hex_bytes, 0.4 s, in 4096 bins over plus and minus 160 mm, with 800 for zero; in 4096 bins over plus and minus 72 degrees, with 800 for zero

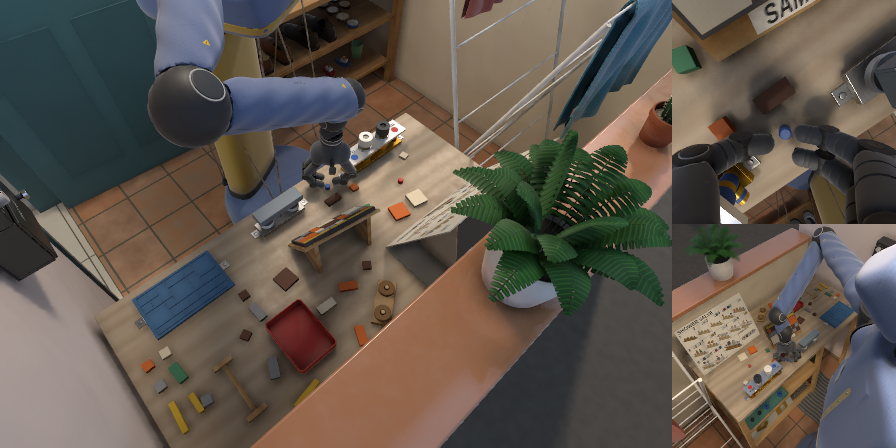R -19 989 800, -6 100 0, -100 -6 -1, 21, tips 0 -23 159, 15 20 160, -15 21 160. Base. Camera 1009, 0 84 55, 100 -1 0

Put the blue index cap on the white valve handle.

7FE800875800800800DC7800800800800800800800800800800800800
